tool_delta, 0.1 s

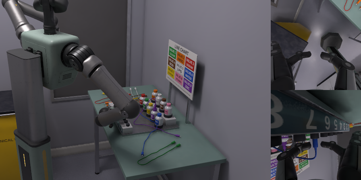R -58 913 1782, 41 38 83, -90 1 44, 23, tips 0 -21 129, 23 100 131, 0 20 131, -23 103 129. L -554 677 2095, 0 100 0, 74 0 -67, 23, tips 0 21 129, 23 -100 131, 0 -19 131, -23 -100 131. Base. Camera 993, 1 39 92, 100 -3 0

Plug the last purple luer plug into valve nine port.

R500493499500500500499t500500500i500503497m500500500r500499500 L500500500500500500501t500500500i500497497m500500500r500497497 B500507500
